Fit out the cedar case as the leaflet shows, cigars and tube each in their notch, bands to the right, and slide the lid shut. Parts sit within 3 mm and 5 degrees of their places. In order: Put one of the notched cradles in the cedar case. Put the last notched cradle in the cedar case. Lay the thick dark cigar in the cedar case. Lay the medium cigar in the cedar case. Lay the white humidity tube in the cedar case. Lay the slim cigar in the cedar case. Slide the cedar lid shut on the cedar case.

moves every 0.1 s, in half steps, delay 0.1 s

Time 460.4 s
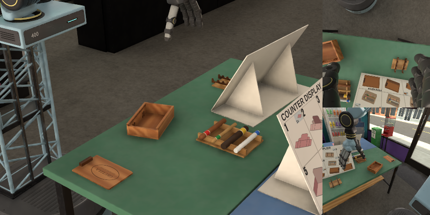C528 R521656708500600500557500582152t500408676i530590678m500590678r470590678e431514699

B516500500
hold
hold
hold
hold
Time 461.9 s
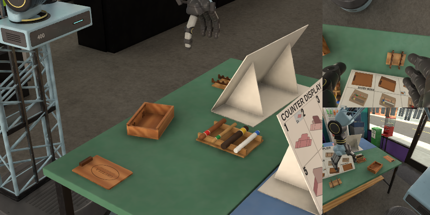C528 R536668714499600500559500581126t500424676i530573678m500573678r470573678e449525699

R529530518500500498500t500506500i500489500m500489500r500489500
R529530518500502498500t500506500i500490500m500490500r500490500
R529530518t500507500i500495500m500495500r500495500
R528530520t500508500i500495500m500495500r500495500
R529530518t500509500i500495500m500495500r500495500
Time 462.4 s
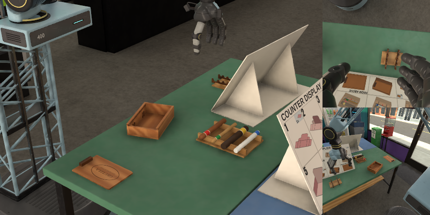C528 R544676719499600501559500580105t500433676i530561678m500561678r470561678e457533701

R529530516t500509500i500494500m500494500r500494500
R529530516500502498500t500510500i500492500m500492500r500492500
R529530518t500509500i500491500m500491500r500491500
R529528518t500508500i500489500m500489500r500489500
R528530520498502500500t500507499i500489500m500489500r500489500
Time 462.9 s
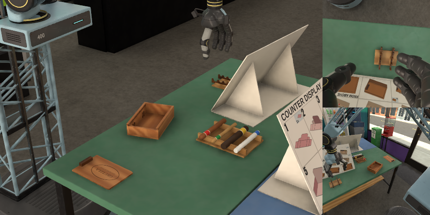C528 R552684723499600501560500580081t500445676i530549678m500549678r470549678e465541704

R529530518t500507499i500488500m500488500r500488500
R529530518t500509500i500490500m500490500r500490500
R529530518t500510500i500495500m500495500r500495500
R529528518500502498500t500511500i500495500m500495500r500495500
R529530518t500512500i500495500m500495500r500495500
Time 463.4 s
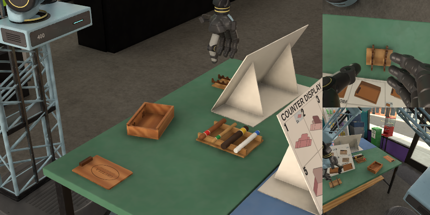C528 R559691727499600500561501579058t500456676i530537678m500537678r470537678e471548707

R527532518t500512500i500493500m500493500r500493500
R527540516t500512500i500492500m500492500r500492500
R525546516t500511500
R515546511t500505500i500494500m500494500r500494500
R508536505500502498500t500505500i500494500m500495500r500495500
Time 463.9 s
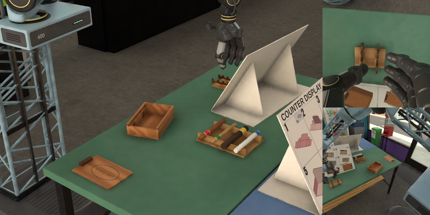C528 R566702732499600500562501579031t500473676i530527678m500527678r470527678e479560711

R502520500t500507498i500496499m500496499r500496499
Rt500515495i500493498m500493498r500493498
Rt500501500i500499500m500499500r500499500
Rm500500501r500500501
hold
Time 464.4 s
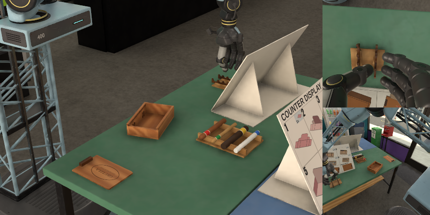C528 R566705732500600500562500578018t500481674i530521677m500522677r470522677e479562711

Rt500496501
R498508498
R498524498
R498536498
R500536498
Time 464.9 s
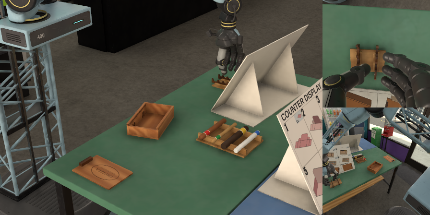C528 R566709732500600500562500578024t500475676i530522678m500523678r470523678e481564711

R498530498
R500526500
R500520502
hold
R498502500
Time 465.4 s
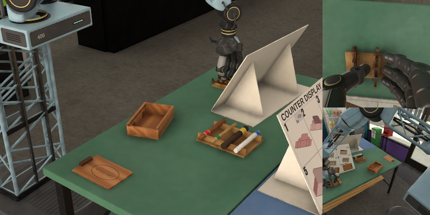C528 R566715732500600500562500578024t500475676i530522678m500523678r470523678e482568711

hold
Rt500503500i500497500m500496500r500496500
Rt500504500i500495500m500494500r500494500
Rt500504500
Rt500504500i500495500m500494500r500494500
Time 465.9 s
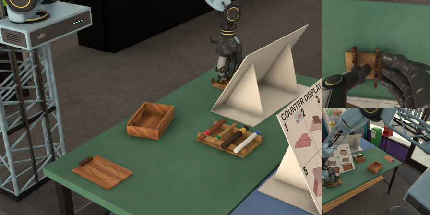C528 R566715732500600500562500578016t500478676i530518678m500518678r470518678e482568711

Rt500504500i500495500m500494500r500494500
Rt500504500i500495500m500494499r500494499
Rt500504500i500495500m500494499r500494499
Rt500504500i500495500m500494500r500494500
Rt500504500i500495500m500500501r500500501
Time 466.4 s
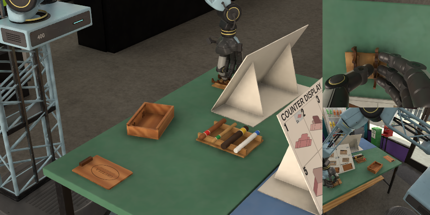C528 R566715732500600500562500578005t500483676i530512678m500512678r470511678e482568711

Rt500499500i500498500m500499500r500499500
Rt500502499i500499499m500498499r500498499
Rt500505498i500497498m500495498r500496498
Rt500507497i500496498m500495498r500495498
hold
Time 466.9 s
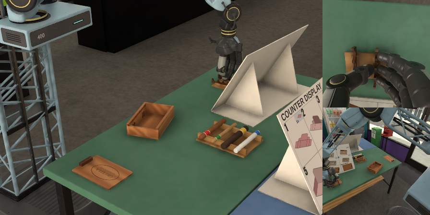C528 R566715732500600500562500578003t500485675i530511678m500511679r470511679e482568711

Rt500506498m500494498r500495498
Ri500495498
hold
hold
R498484498
R498468498
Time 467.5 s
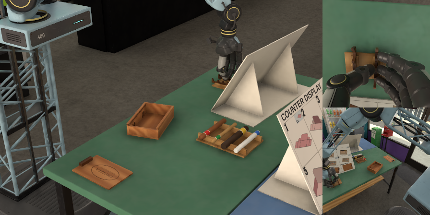C528 R566715732500600500562500578002t500485675i530511678m500511679r470510678e482568711

R495446494
R489438485
R468448457
R442466429
R426478407
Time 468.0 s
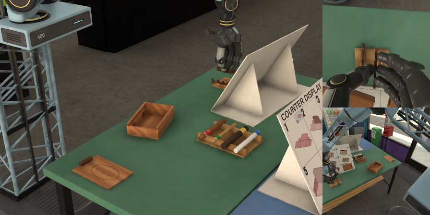C528 R563703728500600500562500578002t500485675i530510678m500510679r470510678e477558709

R418482399
R414484396
R414484396i500497499
R416486399
R416488399
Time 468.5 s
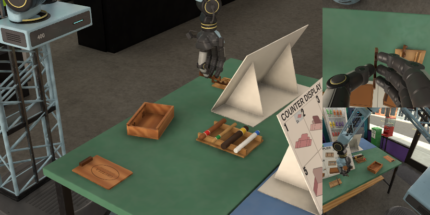C528 R540698700501600500562499578002t500485675i530510678m500510679r470509678e461541691

R416490399
R416492397
R416494397
R414494396
R414496398
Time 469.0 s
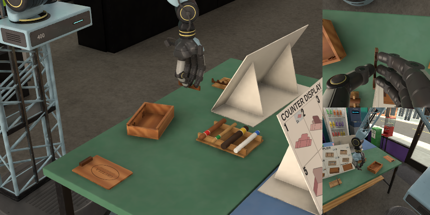C528 R520696677501600500562500578002t500485675i530510678m500510679r470509678e450535679

R414498398500502502500
R416500397
R416502397
R416502401
R422504405500500502500
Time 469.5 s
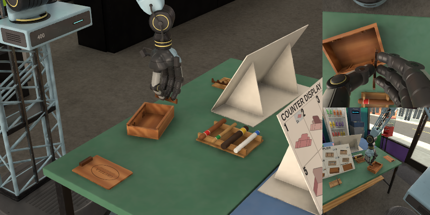C528 R496696647500600500563500578002t500485675i530510678m500510679r470509678e432530661

R434512420
R451522440
R473530468
R489530487
R498520498
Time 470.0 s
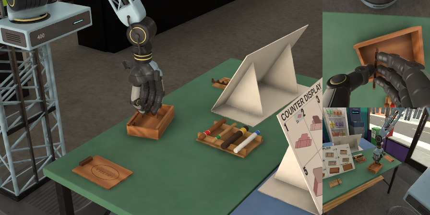C528 R483701632500600501563500578002t500485675i530510678m500510679r470509678e426534652

hold
Rm500494497
hold
hold
R500502504500498500500
R499504510
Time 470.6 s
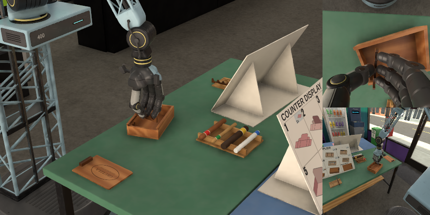C528 R482703632500600500563500578001t500485675i530510678m500510678r470509678e427534652

R499512508502498500500
R500518504
R498522498
R500520500500498500500
R500512500500486500500
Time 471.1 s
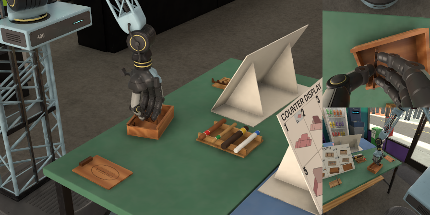C528 R482707633499600501562500579002t500485675i530510678m500510678r470509678e429537651

R498506500498474500500
R496504498498466500500
R498502500500462500500
R498502500500466502500
R498502498500476500500
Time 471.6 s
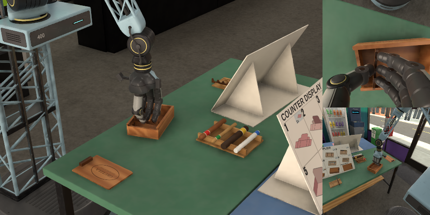C528 R482708633499600500539500592002t500485675i530510678m500510678r470509678e427538648

R500506500500486500500
R500510500
R500516500
R500518500
R500520500
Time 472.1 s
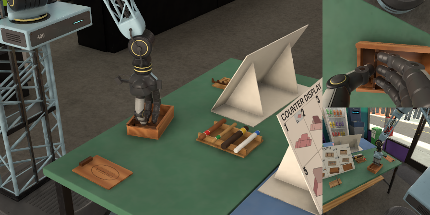C528 R482710633499600500531500595002t500485675i530510678m500510678r470509678e428540647

R500518500
R500512500
R500504500
hold
hold
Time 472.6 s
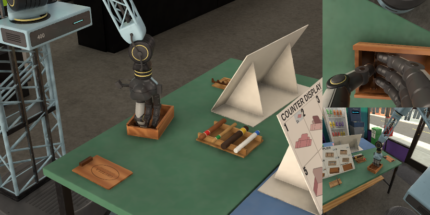C528 R482714633499600500531500595002t500485675i530510678m500510678r470509678e430542646

R500498500t500503499i500499500m500497499r500498500
R500496500t500501500i500500501m500500501r500500501
Rt500499500i500501500m500501500r500501500
R500496500
R500488500t500499499i500501499m500501499r500501499
R500478500t500499500i500502500r500502500
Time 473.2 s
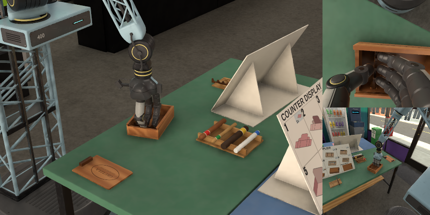C528 R482713633499600500531500595004t500484676i530511678m500511679r470510678e430542646

R500470502t500497500i500503500m500503500r500503500
R498468502
R500470500t500498500i500503500m500504500r500504500
R500476500t500499500
R500488500t500501500
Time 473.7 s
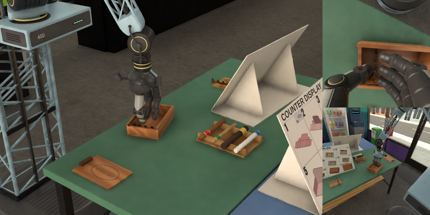C528 R482706633499600500531500595010t500481676i530514678m500514678r470514678e426537648

R500496500i500501500
hold
hold
R500482500
R504466504
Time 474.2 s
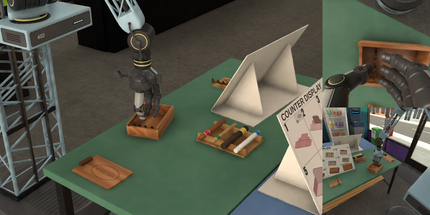C528 R482704633499600500531500595011t500482676i530516678m500516678r470516678e425536648

R522462524500504500500
R544470550500506500500
R570478578500508500500
R584480595500510500500t500498500i500502500m500502500r500502500
R590484604500512500500
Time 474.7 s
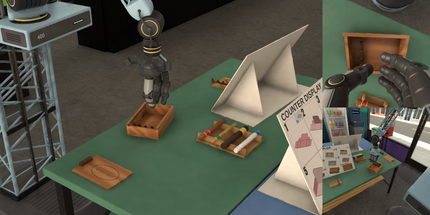C528 R492696645499600500536500593011t500482676i530516678m500516678r470516678e427532655

R592486604500512500500
R594488604500512498500
R592490604500510498500
R591494606500510498500
R591498606500512500500t500498500i500502500m500501500r500502500
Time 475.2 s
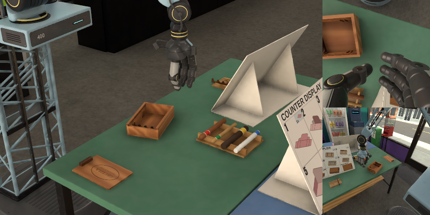C528 R519693674499600500546500589015t500480676i530518678m500518678r470518678e447534674

R592502604500512500500t500497500i500503500m500502500r500503500
R592508604500512498500t500499500i500502500r500502500
R594510604500512498500t500496500i500503500m500504500r500504500
R592514604500512498500t500497500i500503500
R590516602500510498500
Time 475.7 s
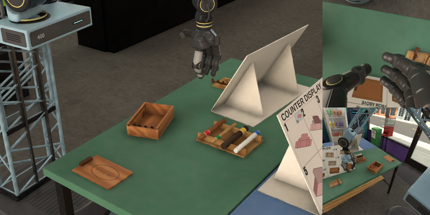C528 R541695699499600500555501583021t500477676i530521678m500521678r470521678e460541687

R584518597500510498500
R571522582500510498500
R557530563
R533534535500504498500
R513532515
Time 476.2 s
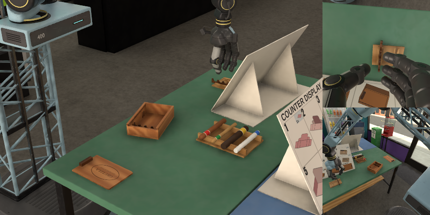C528 R560702720499600500562501579024t500475676i530523678m500523678r470523678e475556703

R502520504
hold
hold
hold
hold
